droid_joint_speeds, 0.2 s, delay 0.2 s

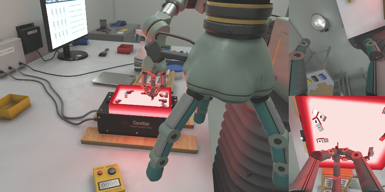R joints 116 31 -124 107 -95 77 -107, 475 -157 142, 0 0 -100, 88 -48 0, 1, tips 0 -8 146, 7 6 146, -8 5 146. L joints 135 65 -110 105 -117 135 -100, 399 390 326, 0 0 -100, 0 -100 0, 142, tips 0 82 147, 71 -41 147, -71 -41 147. Torso joints 311. Base. Camera 477 626 517, 4 -89 -45, -100 -5 2

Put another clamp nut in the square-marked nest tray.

[0.11, 0.01, 0.03, -0.01, 0.08, 0.10, -0.09, 1.00, 0.000, -0.010, 0.010, 0.007, 0.003, 0.006, -0.010, 0.005, 0.010, 0.00, 0.00, 0.00, 0.00, 0.00, 0.00, 0.00, 0.00, 0.000, 0.000, 0.000, 0.000, 0.000, 0.000, 0.000, 0.000, 0.000, 0.000, 0.000, 0.000, 0.00]
